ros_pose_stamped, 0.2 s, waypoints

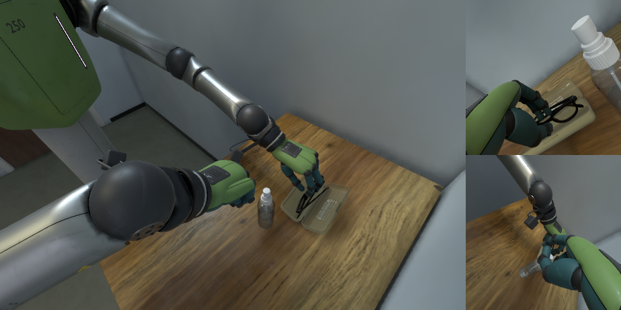R 516 -282 177, 8 7 -99, 57 82 10, 0, tips 33 78 95, 29 110 121, 5 41 64, -10 38 59, -22 38 55. L 692 -167 48, 32 -16 -94, -74 58 -35, 9, tips 14 -35 124, 23 -59 125, 6 -59 125, -10 -41 59, -22 -40 53. Camera 569 -498 532, -10 68 -72, 99 5 -9
right_pose: {position: {x: 0.5162, y: -0.2821, z: 0.1766}, orientation: {x: 0.299, y: 0.953, z: 0.046, w: 0.029}}
right_gripper: {position: 0.0000}
right_thumb: {thumb_x: 0.0328, thumb_y: 0.0782, thumb_z: 0.0949}
right_index: {index_x: 0.0289, index_y: 0.1100, index_z: 0.1209}
right_middle: {middle_x: 0.0054, middle_y: 0.0407, middle_z: 0.0636}
right_ring: {ring_x: -0.0098, ring_y: 0.0377, ring_z: 0.0586}
right_little: {little_x: -0.0219, little_y: 0.0379, little_z: 0.0548}
left_pose: {position: {x: 0.6922, y: -0.1668, z: 0.0481}, orientation: {x: -0.436, y: 0.882, z: -0.143, w: 0.109}}
left_gripper: {position: 0.0091}
left_thumb: {thumb_x: 0.0143, thumb_y: -0.0348, thumb_z: 0.1239}
left_index: {index_x: 0.0234, index_y: -0.0589, index_z: 0.1251}
left_middle: {middle_x: 0.0057, middle_y: -0.0590, middle_z: 0.1250}
left_ring: {ring_x: -0.0099, ring_y: -0.0411, ring_z: 0.0585}
left_little: {little_x: -0.0215, little_y: -0.0401, little_z: 0.0533}

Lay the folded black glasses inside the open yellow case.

right_pose: {position: {x: 0.5163, y: -0.2821, z: 0.1766}, orientation: {x: 0.297, y: 0.953, z: 0.045, w: 0.030}}
right_thumb: {thumb_x: 0.0327, thumb_y: 0.0794, thumb_z: 0.0952}
right_middle: {middle_x: 0.0054, middle_y: 0.0401, middle_z: 0.0640}
right_ring: {ring_x: -0.0098, ring_y: 0.0377, ring_z: 0.0585}
right_little: {little_x: -0.0217, little_y: 0.0379, little_z: 0.0547}
left_pose: {position: {x: 0.6993, y: -0.1680, z: 0.0687}, orientation: {x: -0.436, y: 0.882, z: -0.143, w: 0.109}}
left_gripper: {position: 0.0098}
left_thumb: {thumb_x: 0.0144, thumb_y: -0.0343, thumb_z: 0.1239}
left_index: {index_x: 0.0234, index_y: -0.0591, index_z: 0.1251}
left_middle: {middle_x: 0.0055, middle_y: -0.0582, middle_z: 0.1252}
left_ring: {ring_x: -0.0099, ring_y: -0.0406, ring_z: 0.0637}
left_little: {little_x: -0.0213, little_y: -0.0390, little_z: 0.0585}
